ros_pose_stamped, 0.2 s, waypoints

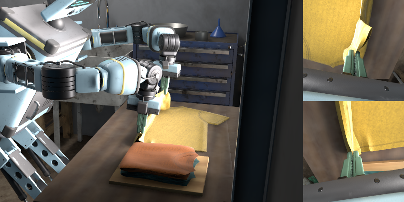R 540 -193 59, -12 -1 -99, 99 8 -12, 2. L 554 119 107, -7 -1 -100, -99 10 7, 2. Base. Camera 863 -1347 575, -23 92 -32, 97 24 1
right_pose: {position: {x: 0.5398, y: -0.1928, z: 0.0593}, orientation: {x: -0.677, y: -0.734, z: 0.045, w: 0.039}}
right_gripper: {position: 0.0023}
left_pose: {position: {x: 0.5543, y: 0.1192, z: 0.1067}, orientation: {x: 0.669, y: -0.742, z: -0.019, w: 0.029}}
left_gripper: {position: 0.0025}
base: {forward: 0.0000, left: 0.0000, turn_left: 0.000}

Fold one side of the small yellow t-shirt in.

right_pose: {position: {x: 0.5307, y: -0.1932, z: 0.0622}, orientation: {x: -0.678, y: -0.735, z: 0.026, w: 0.022}}
right_gripper: {position: 0.0000}
left_pose: {position: {x: 0.5324, y: 0.1164, z: 0.1157}, orientation: {x: 0.708, y: -0.706, z: -0.012, w: 0.018}}
left_gripper: {position: 0.0007}
